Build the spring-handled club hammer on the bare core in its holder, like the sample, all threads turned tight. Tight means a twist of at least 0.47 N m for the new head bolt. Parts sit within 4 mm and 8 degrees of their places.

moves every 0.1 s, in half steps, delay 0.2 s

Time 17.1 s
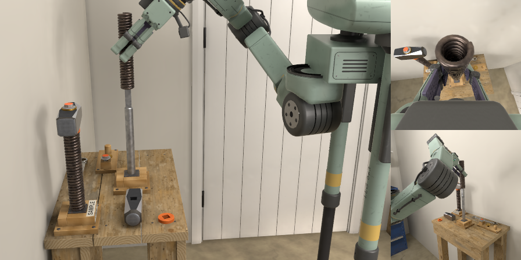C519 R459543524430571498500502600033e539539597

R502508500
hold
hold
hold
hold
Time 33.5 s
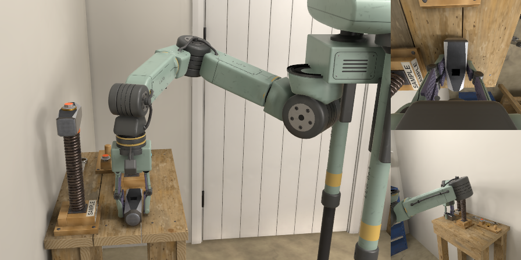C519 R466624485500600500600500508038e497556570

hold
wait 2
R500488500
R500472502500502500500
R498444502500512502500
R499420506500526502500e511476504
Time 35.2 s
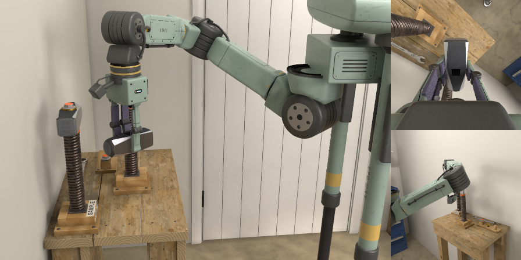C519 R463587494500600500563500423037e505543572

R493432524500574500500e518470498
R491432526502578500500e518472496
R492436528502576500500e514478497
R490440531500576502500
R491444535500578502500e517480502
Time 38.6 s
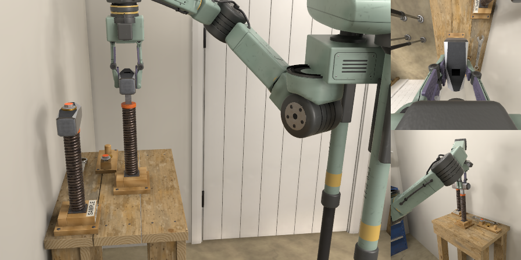C519 R460561524500600500401500488037e521533582

R502514500
R500526500
R502530502
R502524500
R502518500500500500518
hold
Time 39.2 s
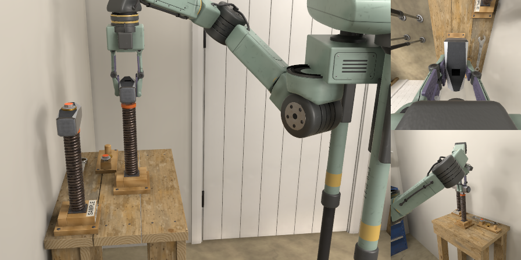C519 R460567524500600500401500488037e521536583

hold
hold
hold
R500502500
hold
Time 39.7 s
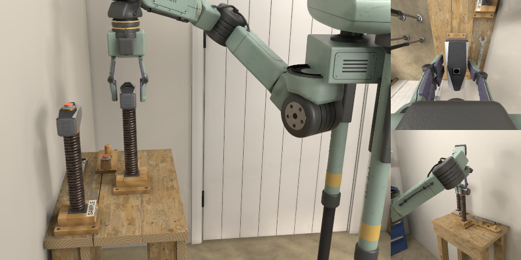C519 R460570524500600500401500488055e521537584

hold
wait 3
R498500500
hold
hold
hold
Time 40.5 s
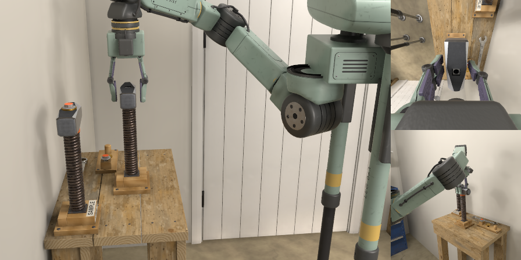C519 R460570524500600500401500488055e521537584

R500490500
R500476500
R500456500
R500444502
R499448504
R497460513500496500500
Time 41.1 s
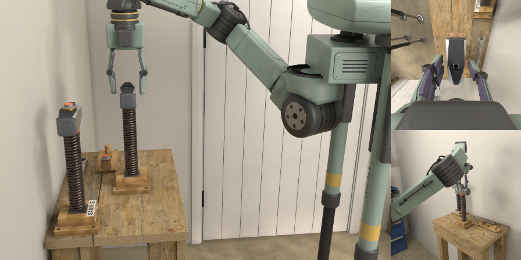C519 R460563524500600500401500488055e521535583

R487472536500492500500
R480480560500486500497
R472488578500482500500e500518516
R469500583500482500496e498524519
R466522577502488500500
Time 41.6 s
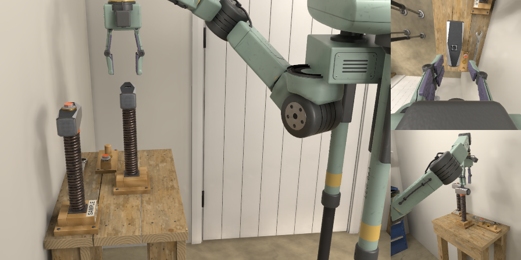C519 R457555533500600499402500481052e522532581

R467544565502494500500
R468566548
R468586540500504502496
R470596531500510502500
R473596524500512500500
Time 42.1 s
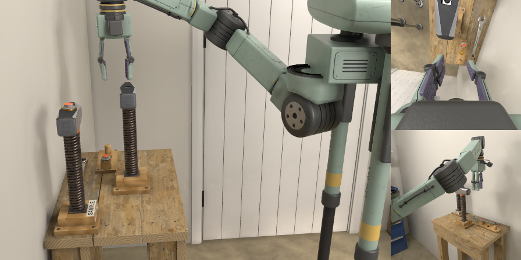C519 R448565550501600500404500473049e521540587

R474598520500510500500
R473602518500510500500
R477602515500512502500e494554518
R478602513500510502500
R486592509500506500500
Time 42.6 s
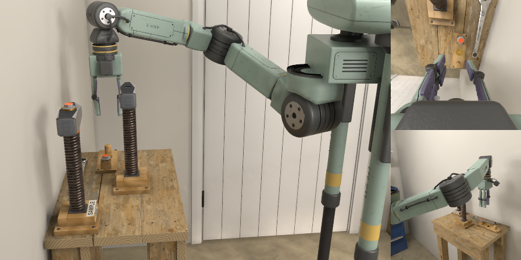C519 R441594556501600500401500484046e520555593

R491578506500504500500
R497556503
R500536500
R502516498
R500504500
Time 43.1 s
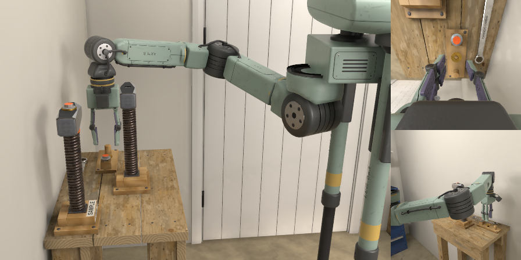C519 R438612558501600500401500488046e519563595

hold
hold
R500504502
R503508503500498500500
R501516504
R498520500
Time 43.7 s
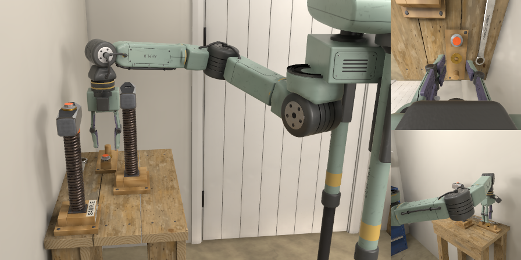C519 R438613558500600500401500488046e519564596

R498524498500502500500
R497524497
R497522497
R500518498
R500512500
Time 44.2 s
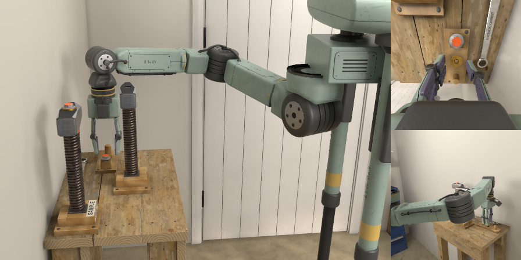C519 R438618558500600500401500488046e519567596

hold
hold
R500498500500500500460
R500498500500500500460
R500500500500500500460
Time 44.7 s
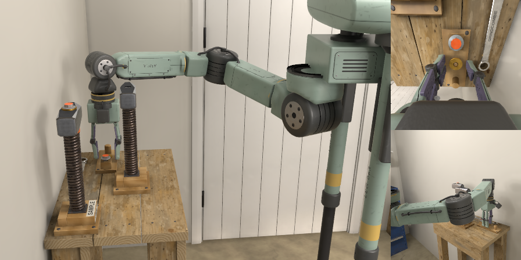C519 R438621558500600500401500488046e519568596

R500500500500500500462
hold
hold
hold
hold
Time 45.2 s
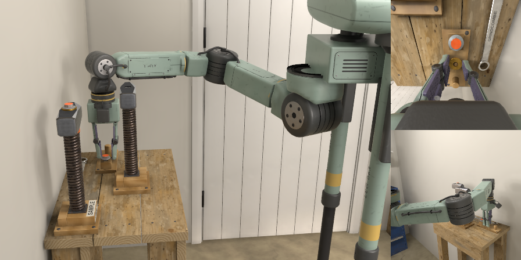C519 R438621558500600500401500488028e519568596

R500490500
R500474500
R500448498
R500426492
R498406480500498500500
R498396470
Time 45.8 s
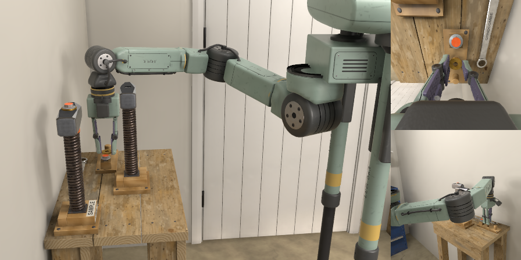C519 R438616558500600500401500488027e519565596

R496392462502496500500e478452466
R496394456500494500500
R498394453500494500500
R500396453500496500500
R506398452500494500500
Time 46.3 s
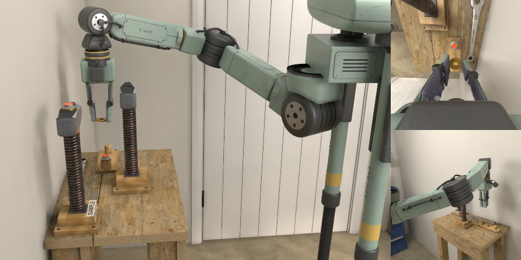C519 R437589550500600500401500485027e515552588

R513400448500492500500
R527410447500490500500
R541422444500488500500
R556448449500486500500
R568472454500484498500
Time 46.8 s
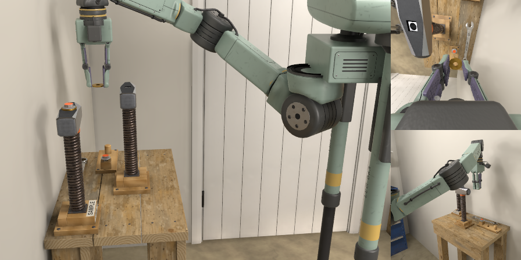C519 R440562536500600500402500478027e512538577

R570498464500482498500
R567516469500484498500e521510528
R545524482500490498500e511516524
R525524491
R508516498
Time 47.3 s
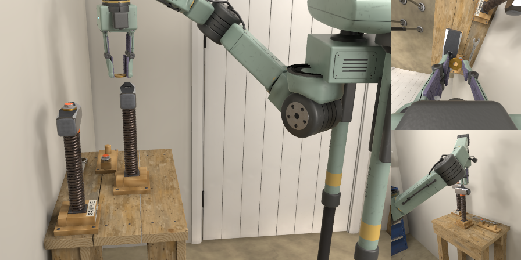C519 R457556525499600501406500465027e517534579

hold
hold
hold
R500506500
R500510500
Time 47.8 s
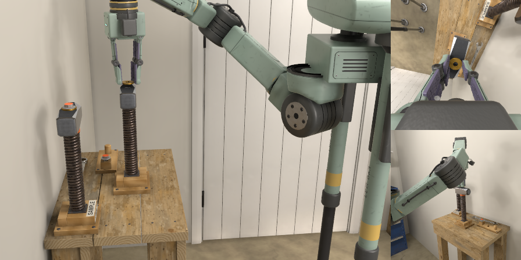C519 R460559524500600500407500463027e518536581

R498510500
R498508500500498500512
R500506500
hold
hold
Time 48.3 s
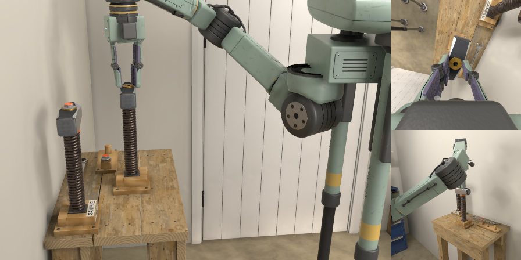C519 R460561524501600500407501462032e517537582

hold
hold
R500488500
R498476502
R494470510500488500500
R488472521500474500500
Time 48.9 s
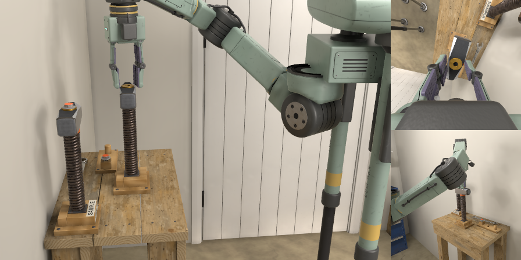C519 R460560524500600500407501462040e517536581

R477476536500456500500e505492497
R468482548500440500497e512484497
R463494555500430500500e508492500
R461508554500426500500e499508504
R460530550500426500500e490526510
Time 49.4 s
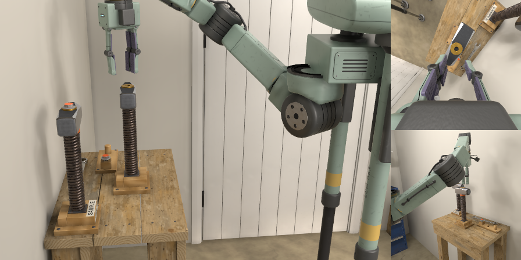C519 R455554531500600500423500436039e518534580

R464548543500428502500
R467566536500430502500
R470576531500434502496e493546524
R471582527500438500500e496540521
R473586524500438500495e504528520
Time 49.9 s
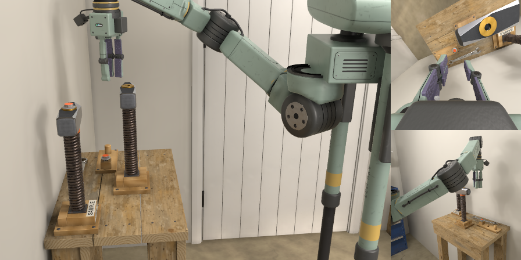C519 R445563543500600500478500403037e516542583

R475590524500438500500e504532520
R480590519500440502500
R487592505500446502500e504536520
R496590493500454500500e508526517
R507584484500466500500e505526515
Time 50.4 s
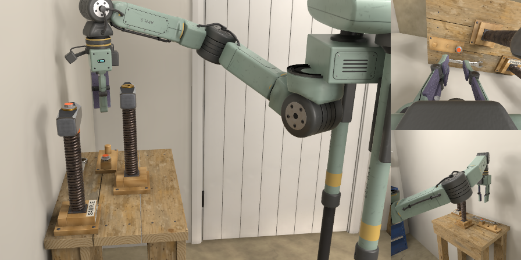C519 R439586549500600500533500406031e515552588

R510572479500478500500
R509554484
R505536493498496500500
R500516500
hold
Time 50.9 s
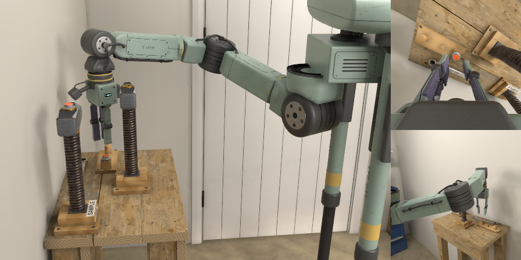C519 R440606546500600501557500418031e516559592

R500500500
hold
R500502500
R498508500500498500500
R498518502500496500500
R500524500500496500500
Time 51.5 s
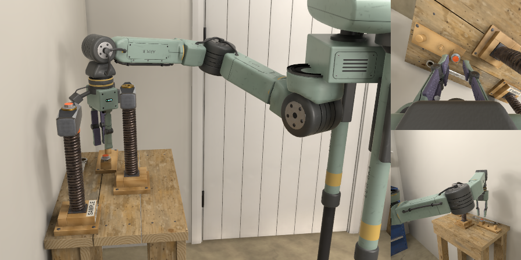C519 R440608546500600500558500418031e516561592

R502526500500496500500
R500526500
R500526500
R500516500
hold
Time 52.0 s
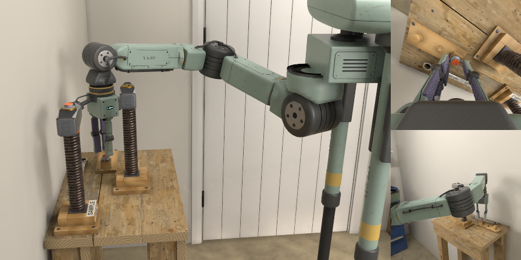C519 R440614546500600500560500420031e516563593

hold
R500500500500500500469
hold
hold
hold
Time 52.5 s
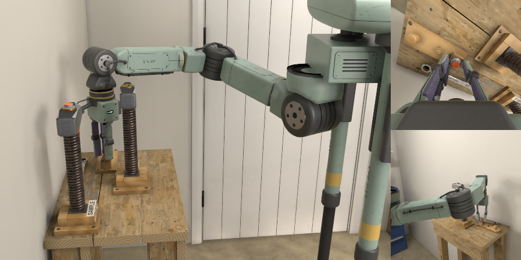C519 R440616546500600500560500420029e516564593

hold
hold
hold
hold
R500490500
R500476500
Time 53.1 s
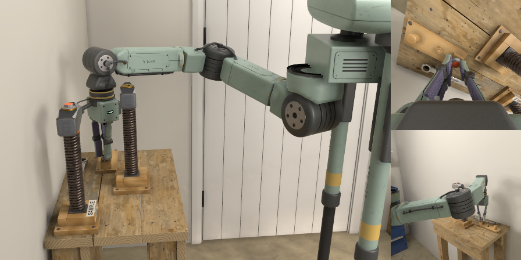C519 R440616546500600500560500420016e516564593

R500454500
R498438500500494500500
R492428502500474502500
R487424499498452502500
R486420493497438503500
